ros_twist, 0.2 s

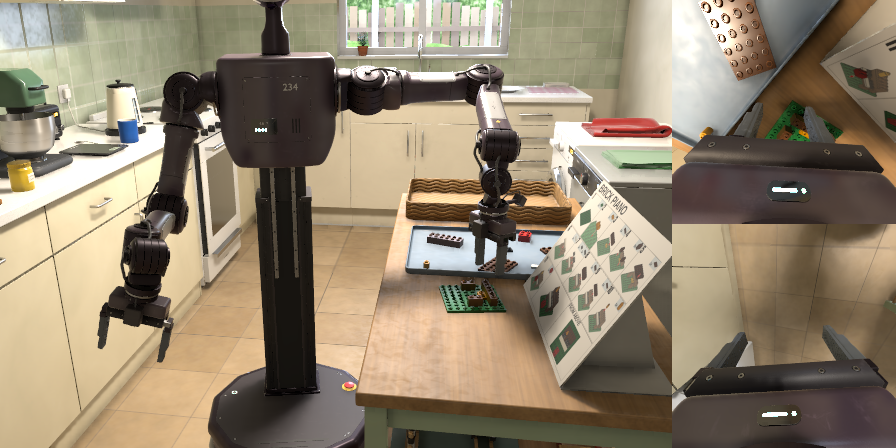R 528 -302 -16, -1 -27 -96, 8 96 -27, 110. L 338 489 54, 0 1 -100, 92 40 0, 59. Base. Camera 1653 50 623, -94 6 -33, 6 100 -2

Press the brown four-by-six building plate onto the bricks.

right_twist: {linear: {x: 0.000, y: 0.000, z: 0.000}, angular: {x: 0.00, y: 0.00, z: 0.00}}
right_gripper: {position: 0.110}
left_twist: {linear: {x: -0.224, y: 0.129, z: -0.002}, angular: {x: 0.01, y: 0.00, z: 0.97}}
left_gripper: {position: 0.071}
cmd_vel: {linear: {x: 0.000, y: 0.000}, angular: {z: 0.00}}
